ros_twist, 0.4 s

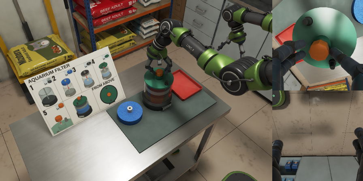R 606 -312 138, 0 0 -100, 100 0 0, 126, tips 0 -75 146, 12 74 147, -12 74 147. L 703 170 221, -13 -14 -98, 64 75 -19, 43, tips 0 31 145, 12 -29 146, -12 -29 146. Base. Camera 165 779 966, 51 -44 -74, -65 -76 0

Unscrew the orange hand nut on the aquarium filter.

right_twist: {linear: {x: 0.000, y: 0.000, z: 0.000}, angular: {x: 0.00, y: 0.00, z: 0.00}}
right_gripper: {position: 0.126}
right_thumb: {thumb_x: 0.000, thumb_y: 0.000, thumb_z: 0.000}
right_index: {index_x: 0.000, index_y: 0.000, index_z: 0.000}
right_middle: {middle_x: 0.000, middle_y: 0.000, middle_z: 0.000}
left_twist: {linear: {x: 0.001, y: 0.002, z: 0.001}, angular: {x: 0.00, y: -0.03, z: -1.33}}
left_gripper: {position: 0.043}
left_thumb: {thumb_x: 0.000, thumb_y: 0.000, thumb_z: 0.000}
left_index: {index_x: 0.000, index_y: 0.000, index_z: 0.000}
left_middle: {middle_x: 0.000, middle_y: 0.000, middle_z: 0.000}
cmd_vel: {linear: {x: 0.000, y: 0.000}, angular: {z: 0.000}}
